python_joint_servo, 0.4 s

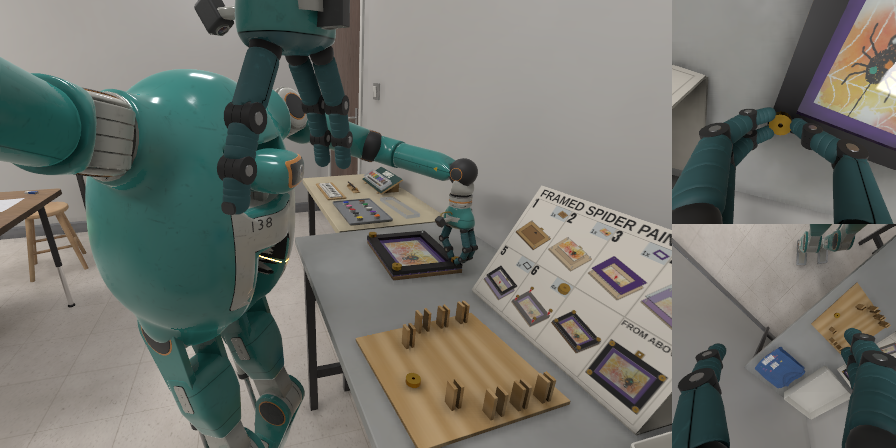R joints 95 80 -48 107 115 -115 -33, 370 -286 1195, 0 0 -100, 0 100 0, 126, tips 0 -75 146, 12 74 147, -12 74 147. L joints 34 67 -32 91 -109 83 167, 438 424 803, 4 -3 -100, -82 58 -5, 16, tips 0 15 143, 12 -17 145, -12 -18 145. Torso joints 485. Base. Camera 529 -545 1264, -39 84 -37, 91 42 -1
right.servo_j([1.657, 1.402, -0.829, 1.863, 2.007, -2.012, -0.584])
right.gripper.move(0.126)
right.move_thumb(0.000, -0.075, 0.146)
right.move_index(0.012, 0.074, 0.147)
right.move_middle(-0.012, 0.074, 0.147)
left.servo_j([0.587, 1.166, -0.551, 1.582, -1.896, 1.443, 2.909])
left.gripper.move(0.016)
left.move_thumb(0.000, 0.015, 0.143)
left.move_index(0.012, -0.017, 0.145)
left.move_middle(-0.012, -0.018, 0.145)
torso.move(0.485)
base.move(0.000, 0.000, 0.000)

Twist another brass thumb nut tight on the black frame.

left.servo_j([0.617, 1.183, -0.598, 1.563, -1.861, 1.422, 2.424])
left.gripper.move(0.001)
left.move_thumb(0.000, -0.002, 0.135)
left.move_index(0.012, -0.002, 0.139)
left.move_middle(-0.012, -0.002, 0.139)
